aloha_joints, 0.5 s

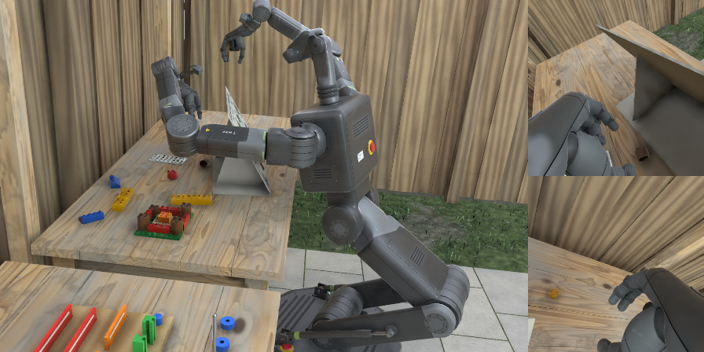R joints 145 43 -94 78 92 -88 35, 602 -262 352, 0 0 -100, 100 0 0, 44, tips 15 17 124, 24 76 125, 6 76 126, -10 40 66, -22 40 59. L joints 105 25 -61 73 110 -88 -14, 558 43 193, -30 -9 -95, -30 95 0, 29, tips 15 -16 124, 15 -77 125, 6 -44 74, -10 -40 66, -22 -39 60. Torso joints 118. Base. Camera -454 1519 724, 41 -83 -38, -88 -47 6
[1.826, 0.438, -1.065, 1.279, 1.916, -1.538, -0.243, 0.31, 0.015, -0.016, 0.124, 0.015, -0.077, 0.125, 0.006, -0.044, 0.074, -0.010, -0.040, 0.066, -0.022, -0.039, 0.060, 2.537, 0.756, -1.634, 1.367, 1.607, -1.543, 0.616, 0.46, 0.015, 0.017, 0.124, 0.024, 0.076, 0.125, 0.006, 0.076, 0.126, -0.010, 0.040, 0.066, -0.022, 0.040, 0.059, 0.118, 0.000, 0.000, 0.000]

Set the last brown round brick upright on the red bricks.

[1.661, 0.371, -1.098, 1.239, 1.833, -1.434, -0.353, 0.30, 0.015, -0.016, 0.124, 0.015, -0.077, 0.125, 0.006, -0.044, 0.074, -0.010, -0.041, 0.066, -0.021, -0.039, 0.059, 2.537, 0.757, -1.634, 1.368, 1.607, -1.543, 0.616, 0.46, 0.015, 0.017, 0.124, 0.024, 0.076, 0.125, 0.006, 0.076, 0.126, -0.010, 0.040, 0.066, -0.021, 0.039, 0.059, 0.118, 0.000, 0.000, 0.000]
